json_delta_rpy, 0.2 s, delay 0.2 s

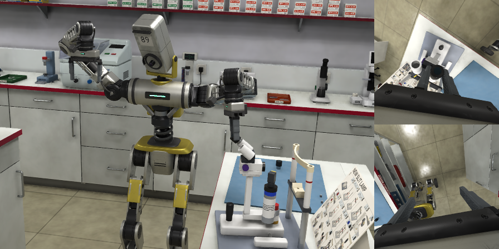R 300 -270 483, 0 0 -100, 0 -100 0, 110. L 567 394 368, 17 13 -98, -93 -32 -20, 29. Base. Camera 2098 479 846, -95 -16 -28, -18 98 4

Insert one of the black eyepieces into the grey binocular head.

{"left": {"position": {"x": 1.0, "y": 3.5, "z": -4.7}, "grip": 0.01}}
